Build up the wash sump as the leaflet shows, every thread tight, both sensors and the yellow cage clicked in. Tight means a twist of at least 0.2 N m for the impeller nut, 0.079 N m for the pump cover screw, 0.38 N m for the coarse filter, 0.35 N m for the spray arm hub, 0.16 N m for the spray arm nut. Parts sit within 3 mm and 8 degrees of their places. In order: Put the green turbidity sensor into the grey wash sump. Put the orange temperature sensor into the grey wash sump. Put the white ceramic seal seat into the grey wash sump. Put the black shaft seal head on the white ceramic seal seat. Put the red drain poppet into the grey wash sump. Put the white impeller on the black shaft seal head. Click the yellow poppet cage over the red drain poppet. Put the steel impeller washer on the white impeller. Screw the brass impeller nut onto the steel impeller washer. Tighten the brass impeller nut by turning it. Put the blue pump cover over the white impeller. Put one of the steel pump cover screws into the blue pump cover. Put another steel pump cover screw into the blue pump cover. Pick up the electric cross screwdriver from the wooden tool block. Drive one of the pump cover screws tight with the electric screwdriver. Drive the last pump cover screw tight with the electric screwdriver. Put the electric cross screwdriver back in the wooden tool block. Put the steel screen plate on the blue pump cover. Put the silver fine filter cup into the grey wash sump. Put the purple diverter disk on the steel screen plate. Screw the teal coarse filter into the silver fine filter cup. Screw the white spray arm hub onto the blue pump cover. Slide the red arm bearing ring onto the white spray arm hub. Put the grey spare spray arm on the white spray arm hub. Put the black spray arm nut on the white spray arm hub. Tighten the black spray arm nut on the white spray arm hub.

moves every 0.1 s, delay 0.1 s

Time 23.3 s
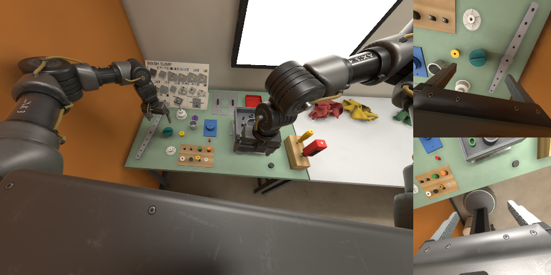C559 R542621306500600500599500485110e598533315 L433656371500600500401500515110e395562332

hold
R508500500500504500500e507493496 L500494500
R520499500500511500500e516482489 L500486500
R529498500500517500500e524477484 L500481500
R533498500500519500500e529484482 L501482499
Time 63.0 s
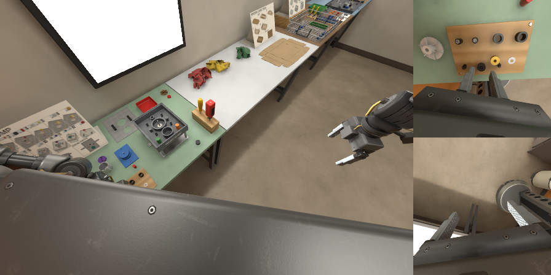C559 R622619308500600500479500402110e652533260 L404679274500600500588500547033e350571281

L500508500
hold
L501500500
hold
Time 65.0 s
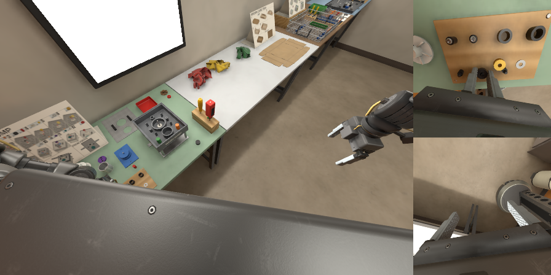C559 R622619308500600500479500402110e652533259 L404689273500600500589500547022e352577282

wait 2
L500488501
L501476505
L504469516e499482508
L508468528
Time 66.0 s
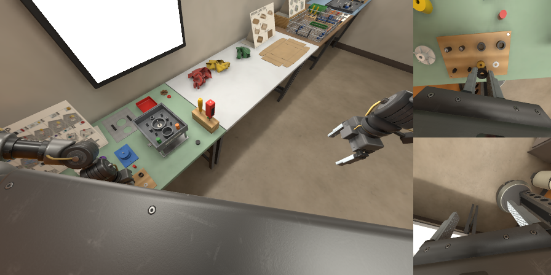C559 R622619308500600500479500402110e652533259 L408670287501600500589499546022e352568289

L511467543
L512471544e515481529
L513477548
L513482551500500501500
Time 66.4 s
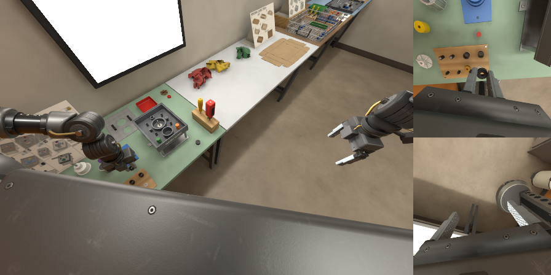C559 R622619308500600500479500402110e652533260 L412657305501600500588499547022e357561299

L513489552
L514493553
L514495553
L514496552e525493526
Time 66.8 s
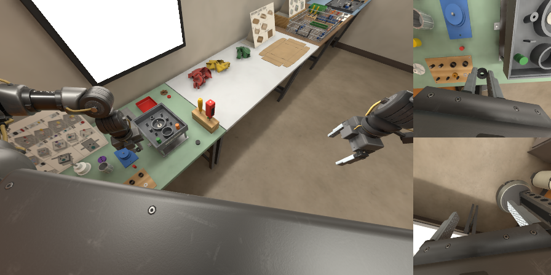C559 R622619308500600500479500402110e652533259 L417652326500600500588500547022e365557310

L514496553
L514496554
L514496553
L513495552
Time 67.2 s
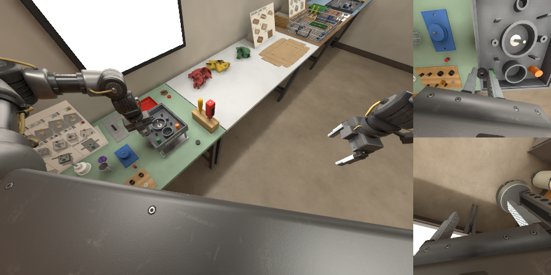C559 R622620308500600500479500402110e652533259 L423650348500600499588500547022e376555321

L513496551
L512499545
L508508528
L503515512
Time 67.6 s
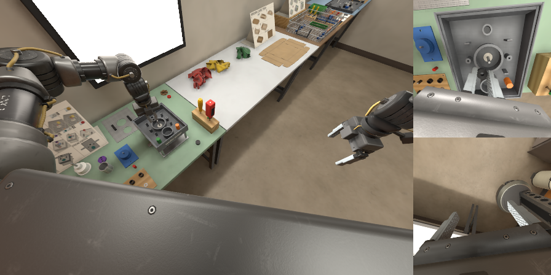C559 R622620308500600500479500402110e652533259 L429649368500600499588500547022e390555330

L499515502
L498509499
hold
L500501500
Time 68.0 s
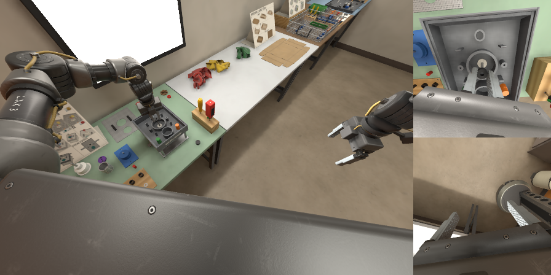C559 R622620308500600500479500402110e652533259 L429654371500600500588500547022e393558331

hold
hold
hold
hold
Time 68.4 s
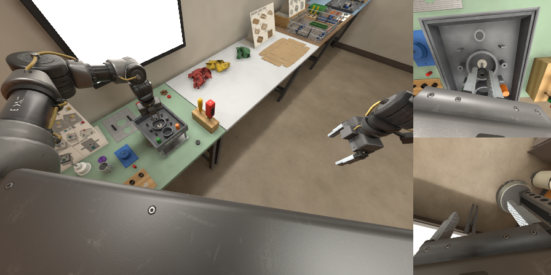C559 R622620308500600500479500402110e652533259 L429654371500600500588500547022e393558331

hold
L500502499
L500504500
L500506500
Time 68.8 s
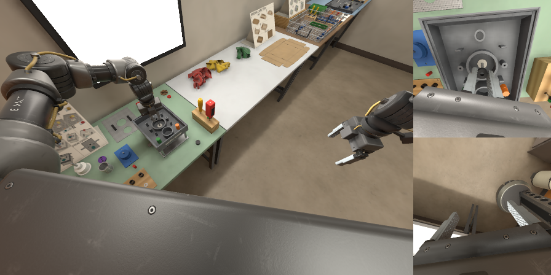C559 R622620308500600500479500402110e652533259 L429655371500600500588500547022e393558331

L500507500
L500509499
L500511500
L500516500
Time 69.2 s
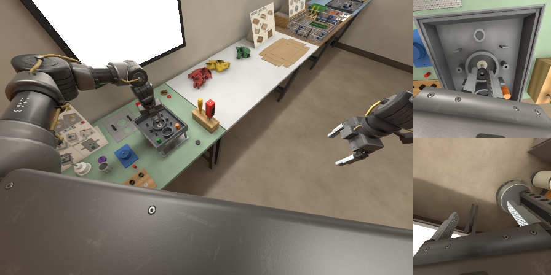C559 R622620308500600500479500402110e652533259 L429658371500600500588500547022e393560331

L500521500e506510502
L500521500
L500516500
L500509500
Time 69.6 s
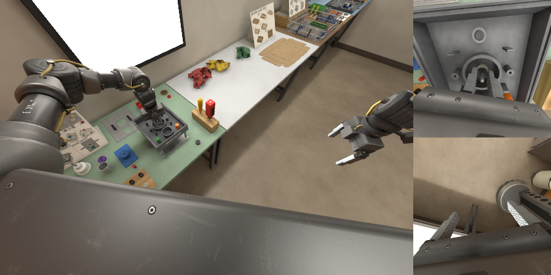C559 R622619308500600500479500402110e652533259 L429665371500600500589500547022e396563332

hold
hold
hold
L499500499500500500510
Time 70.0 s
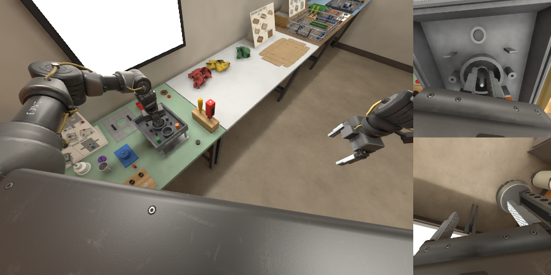C559 R622619308500600500479500402110e652533259 L429667372500600500588500547022e396565332

L499500499500500500508
hold
L500500500
hold
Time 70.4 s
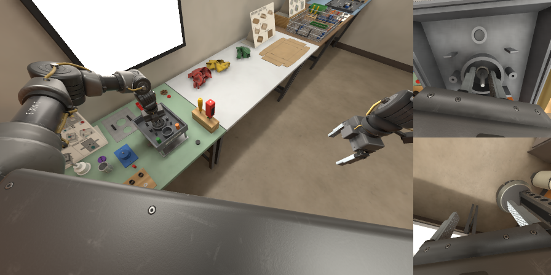C559 R622619308500600500479500402110e652533259 L429667371500600500588500547030e396565332

hold
L500499500
L500492500
L500483500
L500472500
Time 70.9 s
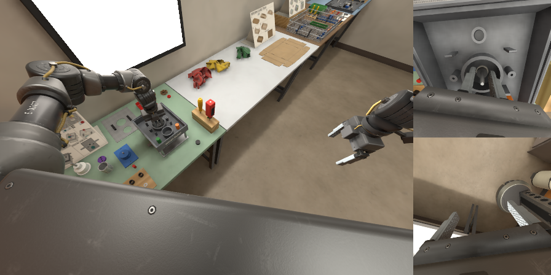C559 R622619308500600500479500402110e652533259 L429665371500600500588500547030e396564332

L499465498
L493467486
L485473473
L477478461
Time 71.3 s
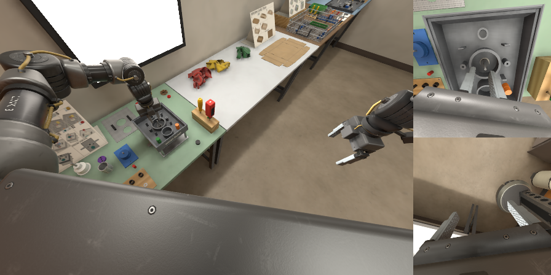C559 R621619308500600500479500402110e652533259 L427652368500600500589500547030e390557330

L474482456e460486473
L473494453
L474508453
L475522456
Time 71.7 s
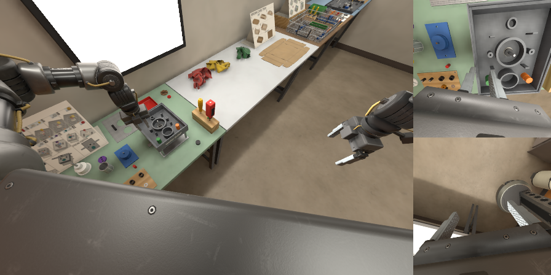C559 R622620308500600500479500402110e653533260 L419647353500600501589500547030e375553320

L477531459
L478535461
L478536461
L477536461
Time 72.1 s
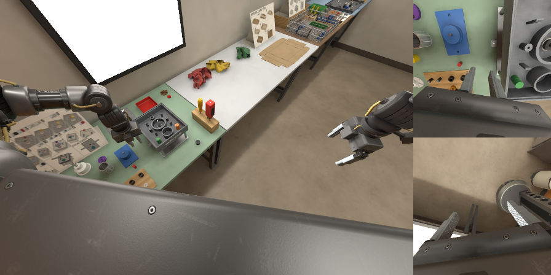C559 R622620308500600500479500402110e652533259 L408660334500600500588500547030e364559308

L478536461
L480534464
L482532468e490508483
L488528479e496509491
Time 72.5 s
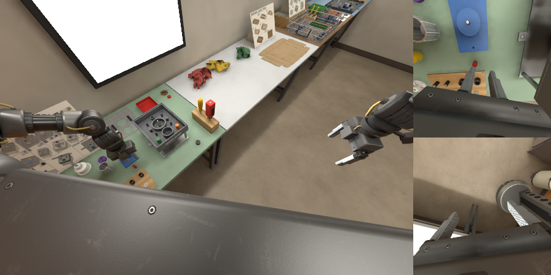C559 R622620308500600500479500402110e652533259 L399675318500600500589500547030e357565298

L495524491
L499515498
L500507500
L500502501
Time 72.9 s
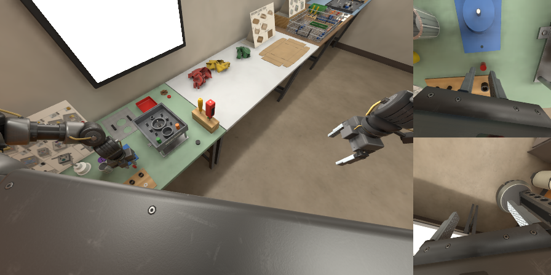C559 R622619308500600500479500402110e652533259 L397683314500600500588500547030e357569296

L500501500
hold
hold
hold
L500507501
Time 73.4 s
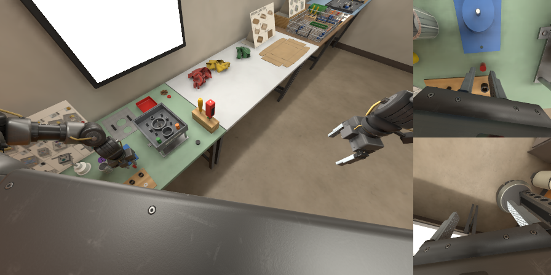C559 R622619308500600500479500402110e652533259 L397683315500600500588500547030e357569296

L501514502
L500515501
L500512501
L500507500
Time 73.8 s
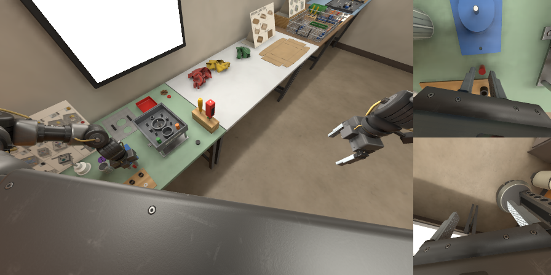C559 R622619308500600500479500402110e652533259 L397687315500600500589500547030e359572298

hold
L500500500
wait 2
L500500500500500500470
hold
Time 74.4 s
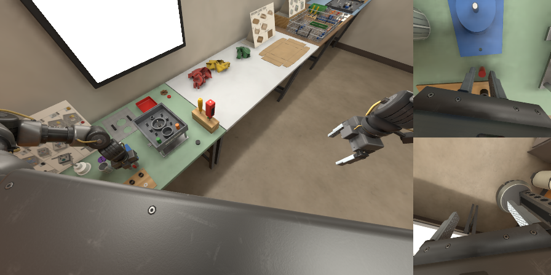C559 R622619308500600500479500402110e652533259 L397689315500600500588500547030e359573298

hold
hold
hold
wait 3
L501487503
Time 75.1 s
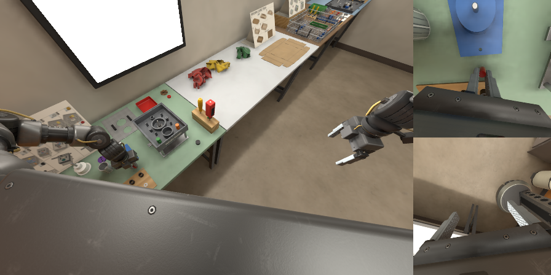C559 R622619308500600500479500402110e652533259 L397689315500600500588500547014e359573298

L502473508
L504462517
L507457524
L508454530e503475512
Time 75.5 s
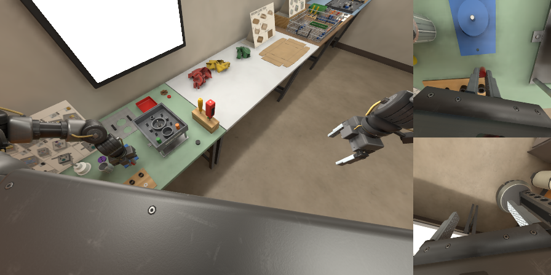C559 R622619308500600500479500402110e652533259 L398682317500600500588500547014e358568297

L509453531e504475513
L509453532
L509455533
L511461538
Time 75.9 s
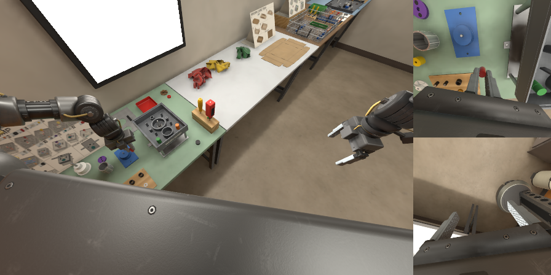C559 R622620308500600500479500402110e652533259 L401661331500600501588500547014e359559301

L513469544
L514482550
L515491554
L516497555e536498535
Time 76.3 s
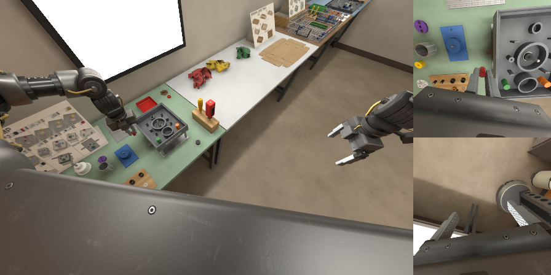C559 R622619308500600500479500402110e652533260 L406648348500600500588500547014e366554311

L516499555e539498533
L515500554e542500532
L514502553e545504530
L511510542e541508525
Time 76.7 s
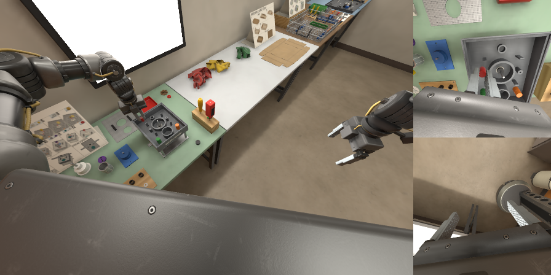C559 R622620308500600500479500402110e652533259 L413648371500600499588500547014e382553325

L508519530
L504524516
L500523506
L499517500
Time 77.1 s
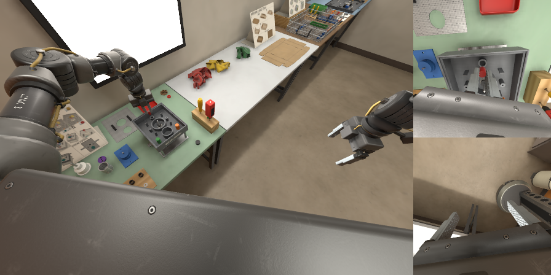C559 R621620308500600500479500402110e652533259 L416654384500600500588500547014e396558333

L499509499
hold
hold
hold
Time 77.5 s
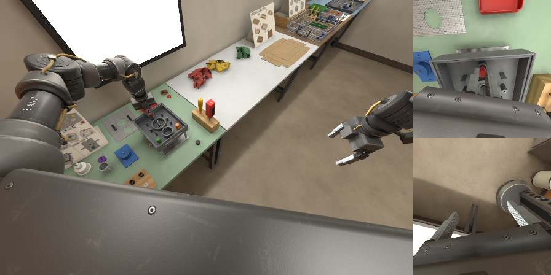C559 R622619308500600500479500402110e653533259 L416659384500600500588500547014e398561333

L500500500
hold
hold
hold
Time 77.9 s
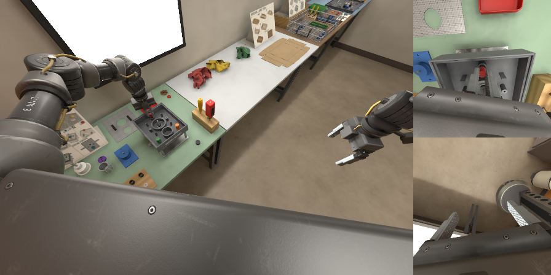C559 R622619308500600500479500402110e652533259 L416659384500600500588500547014e398561333

hold
L500502500
L500505500
L500507500
L500508500
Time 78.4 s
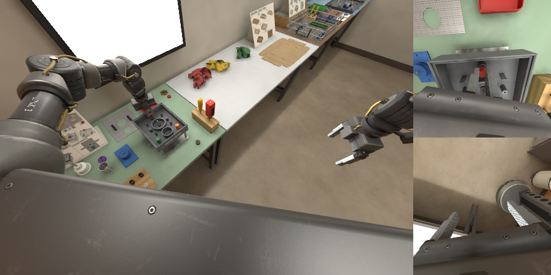C559 R622619308500600500479500402110e652533259 L416659384500600500589500547014e398561333

L500511500
L500513499
L500509500
L499503500
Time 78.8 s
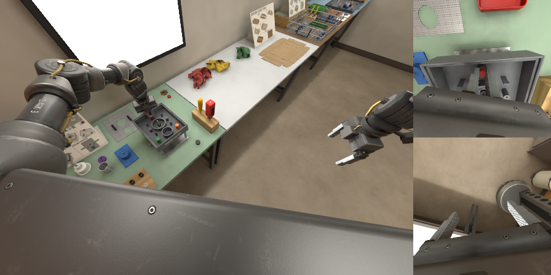C559 R622619308500600500479500402110e652533259 L416664384500600500588500547014e400564333

hold
hold
L500500500500500500517
hold
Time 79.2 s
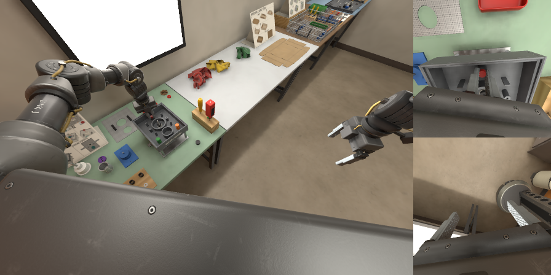C559 R622619308500600500479500402110e652533259 L416665384500600500589500547014e400565333

hold
hold
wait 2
L500497500
L500490500
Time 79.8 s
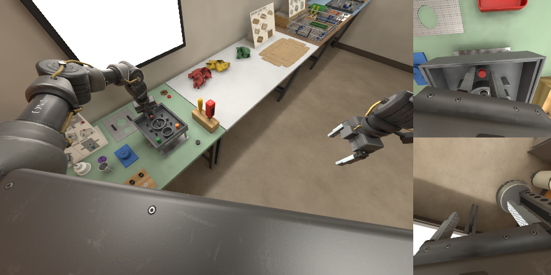C559 R622619308500600500479500402110e652533259 L416665384500600500588500547031e400565333

L495484492
L486481478
L477479464
L471479456
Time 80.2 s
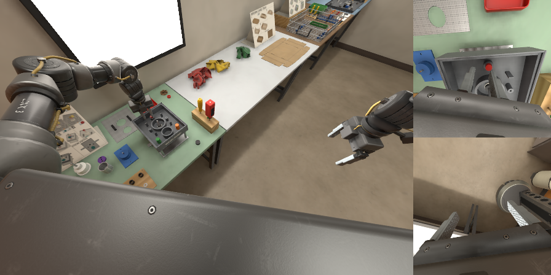C559 R621620308500600500479500402110e652533259 L412658378499600500589500547031e392561330

L469479453
L469480452
L470480452e457484462
L471482451
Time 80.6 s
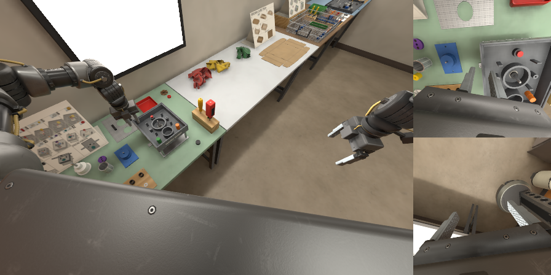C559 R622619308500600500479500402110e653533259 L402651362500600501588500547031e372555317

L473488449
L475497446
L480507445
L484516445
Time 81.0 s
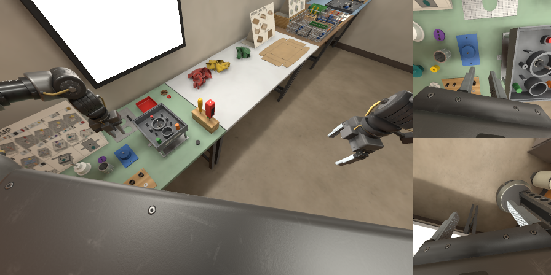C559 R622620308500600500479500402110e652533259 L391646342500600501589500547031e356551299

L487521445
L488522446
L488522446
L487522446
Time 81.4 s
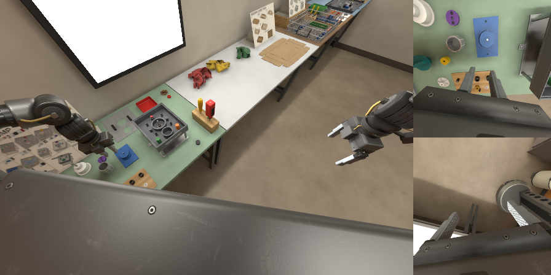C559 R622620308500600500479500402110e652533259 L384654316500600500589500547031e347554282

L487522446
L488522446
L488522446
L488522446
